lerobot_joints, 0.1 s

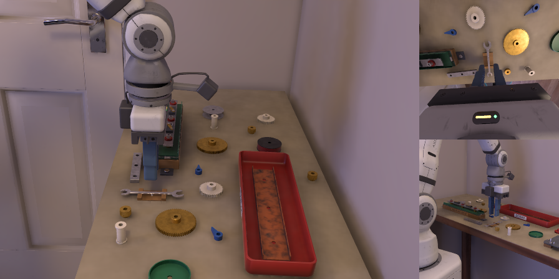R joints 9 14 125 1 41 4, 461 -63 58, 0 1 -100, -24 -97 -1, 20. Torso joints 435. Base. Camera 367 -687 444, 26 85 -47, 96 -27 5
{"j1.pos": 9.1, "j2.pos": 13.9, "j3.pos": 124.7, "j4.pos": 0.6, "j5.pos": 41.3, "j6.pos": 4.1, "grip.pos": 18, "t1.pos": 434.7, "forward.pos": 0.0, "left.pos": 0.0, "turn_left.pos": 0.0}

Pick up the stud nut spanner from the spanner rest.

{"j1.pos": 9.0, "j2.pos": 14.8, "j3.pos": 125.2, "j4.pos": 0.7, "j5.pos": 40.0, "j6.pos": 4.2, "grip.pos": 19, "t1.pos": 434.7, "forward.pos": 0.1, "left.pos": 0.0, "turn_left.pos": 0.0}
